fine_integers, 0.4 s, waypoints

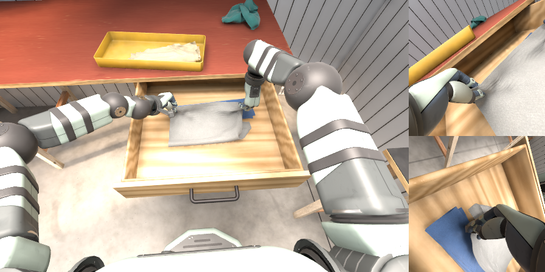R 618 -200 799, 45 17 -88, -88 -7 -47, 0, tips 11 45 101, 17 34 102, 3 45 106, -11 38 102. L 616 72 782, 8 -34 -94, -97 19 -15, 0, tips 13 -37 104, 18 -42 106, 3 -39 106, -11 -38 102. Base. Head -4 58. Camera 125 -4 1372, 53 -4 -85, -7 -100 0
61798,-19989,79882,-19946,17854,-3148,0,1127,4472,10067,1721,3411,10213,252,4515,10634,-1067,3798,10221,61618,7178,78212,18458,-22984,4802,0,1255,-3702,10419,1842,-4204,10550,348,-3920,10583,-1096,-3849,10225,0,0,0,-711,10113

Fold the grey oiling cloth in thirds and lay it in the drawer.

62031,-19944,79775,-19927,17850,-3159,0,1815,7192,7989,1463,1702,9070,397,3061,9868,-1065,3868,10217,61795,7202,78126,18469,-23031,4736,1,1905,-7501,7724,1429,-1745,9158,472,-2560,9714,-1094,-3866,10222,0,2,-2,-711,10111
